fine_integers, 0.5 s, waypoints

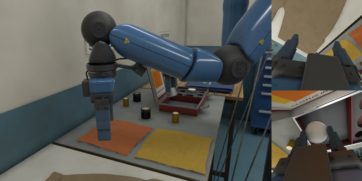R 290 -413 122, -2 2 -100, -64 -77 -1, 57. L 600 260 233, 0 0 -100, 0 -100 0, 94. Base. Camera 550 738 457, -5 -96 -28, -100 6 -3
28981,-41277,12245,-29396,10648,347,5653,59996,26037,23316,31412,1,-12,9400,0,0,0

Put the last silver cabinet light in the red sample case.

15542,-52359,10374,-30929,7289,-4843,5056,59982,26044,23326,31416,1,-5,9400,-15,-1,-1
